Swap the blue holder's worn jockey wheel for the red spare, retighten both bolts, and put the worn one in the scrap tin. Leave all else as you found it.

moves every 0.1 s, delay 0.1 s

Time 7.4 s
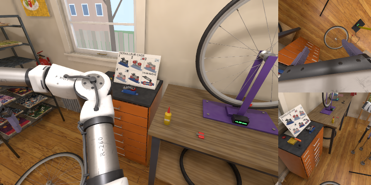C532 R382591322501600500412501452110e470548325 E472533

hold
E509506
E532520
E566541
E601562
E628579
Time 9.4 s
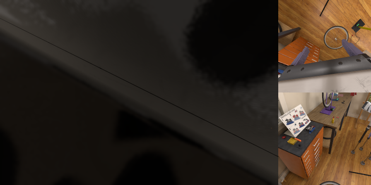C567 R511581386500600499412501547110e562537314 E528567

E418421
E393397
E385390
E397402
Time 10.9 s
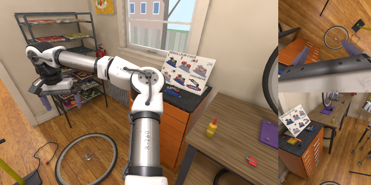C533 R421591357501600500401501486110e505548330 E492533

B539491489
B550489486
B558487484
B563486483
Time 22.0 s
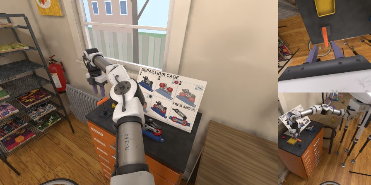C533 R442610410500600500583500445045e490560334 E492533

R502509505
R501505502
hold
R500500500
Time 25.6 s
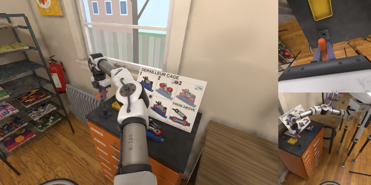C533 R447614409499600499582500442015e496560334 E492533

R546496473499510500500e561481485
R551500470499511500500e566493483
R551501470499511500500e564502481
R551501471499511500500e560505478
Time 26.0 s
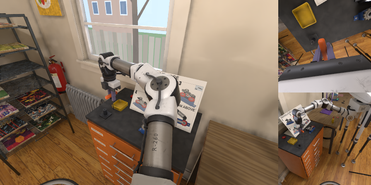C533 R467611398500600500572500430015e527553327 E492533

R551500470499511500500e556506475
R551500470500511500500
R551500471500510500500
R549500472499510500500e544508470
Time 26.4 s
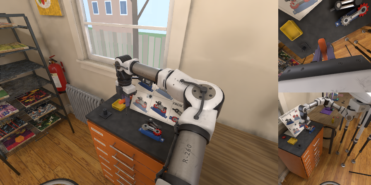C533 R485611387500600500562500421015e544554319 E492533

R545501474499510500500e539512472
R538504479499509500500
R530505484500507499500
R518506489
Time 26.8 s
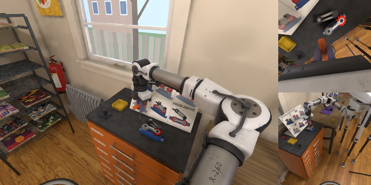C533 R503612377499600500551500414015e559556306 E492533

R510506494
hold
hold
R500500500
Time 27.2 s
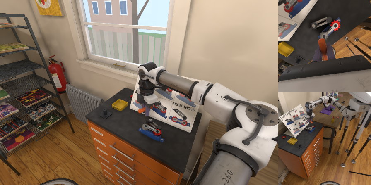C533 R508614374500600500548500412015e563556302 E492533

hold
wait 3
R501504502500504501500
R502508504500507501500
R502509504
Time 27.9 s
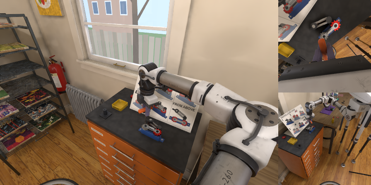C533 R509615374499600500545500411015e564557302 E492533

R501508502500503500500
R501506500
R501505500
R500503500
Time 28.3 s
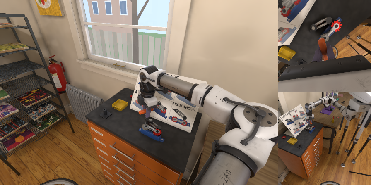C533 R509618375499600500541501409015e564558303 E492533

hold
hold
R500501500500476500500
R499501501500451499500
R499501501500439499500
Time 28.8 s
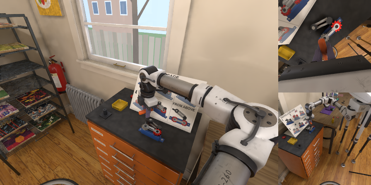C533 R509618375499600500551501414015e564559303 E492533

R500501501500438500500
R499501500500438500500
R499501500500438500500
R499501499501438499500
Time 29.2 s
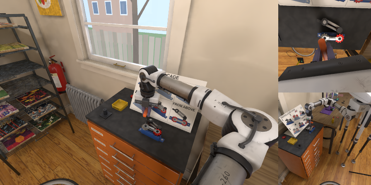C533 R509618375499600500598501483015e564564304 E492533

R499501500500438500500
R500501499500439500500
R500501499500439500500
R500501498501438500500
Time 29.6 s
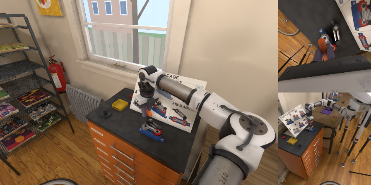C533 R508618375499600500570501572015e565569305 E492533

R500501499500438499500e500512503
R500501499500438499500
R500501499500439499500
R501501499500439500500
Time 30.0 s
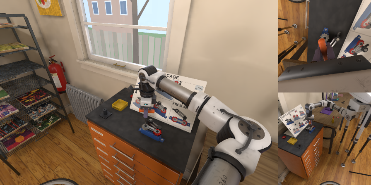C533 R508618375499600500500500600015e565572306 E492533

R501501499500438500500
R501501499500438499500
R501501499501439499500
R501501499501439499500e501496498
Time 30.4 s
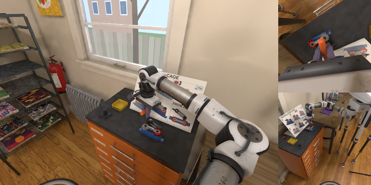C533 R508618374499600500417500556015e565575306 E492533

R502500500500443500500e501491497
R501497500500466499500
R500494500500495499500
R499492500500527499500
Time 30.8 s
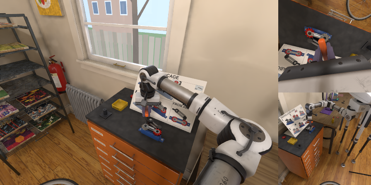C533 R509618374499600500400499498015e566573305 E492533

R499493500500548500500
R499496500500558501500
R500497501499560501500
R500497501499560501500
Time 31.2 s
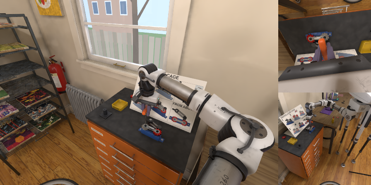C533 R508615374500600500414500551015e565569305 E492533

R499497501500560500500
R499497501500560500500
R499497501500560500500
R501498501500560501500
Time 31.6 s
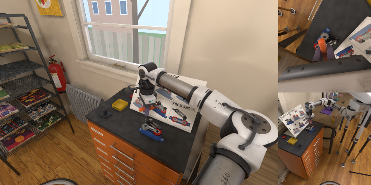C533 R508614375500600500492500600015e564563304 E492533

R501499501500560501500e499494499
R501500501499561501500
R500500501499561500500
R501500501499560500500
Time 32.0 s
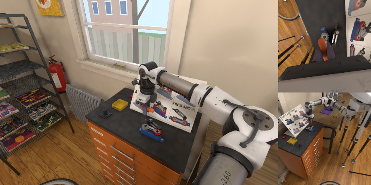C533 R508614375499600500562501578015e564561304 E492533

R501500500500560500500
R501500500500560500500
R500499500500560500500e498492498
R501499500499560500500e500498499
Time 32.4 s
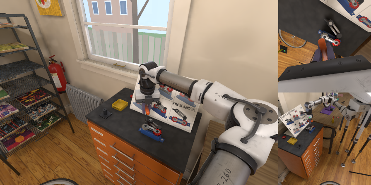C533 R509614375500600500600500504015e562555303 E492533

R502500500499561501500e503508501
R501500499500561500500
R501500499500556500500
R500500499500536500500
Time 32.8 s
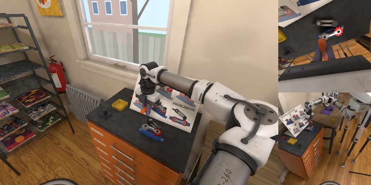C533 R509614375500600500561500421015e562554302 E492533

R500500499500515501500
hold
hold
R500505500
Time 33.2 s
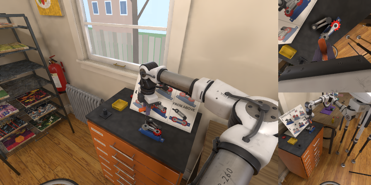C533 R509614375499600500542500409015e562553301 E492533

R501510500
R501512501
R500508501
R499504500
